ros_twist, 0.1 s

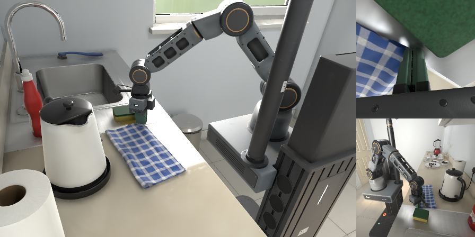R 257 443 21, 0 -1 -100, 78 -63 0, 0. Camera -525 713 557, 74 -40 -54, -44 -90 7

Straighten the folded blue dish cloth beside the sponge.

twist: {linear: {x: 0.000, y: 0.000, z: 0.000}, angular: {x: 0.00, y: 0.00, z: 0.00}}
gripper: {position: 0.013}
